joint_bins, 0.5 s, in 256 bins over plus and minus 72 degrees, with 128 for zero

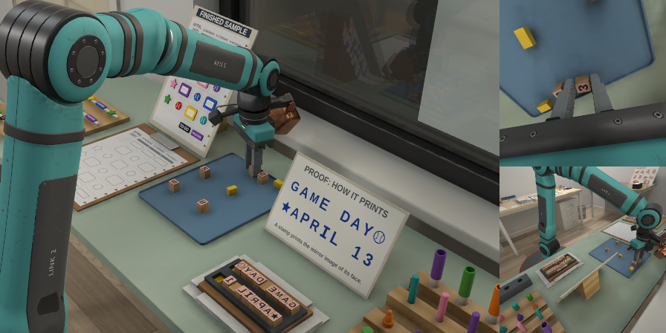R joints 1 13 105 0 62 32, 746 -7 767, 0 0 -100, 54 84 0, 25. Camera -314 -647 1536, 72 44 -53, 53 -85 2

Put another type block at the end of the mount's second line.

128 127 127 128 130 127 0
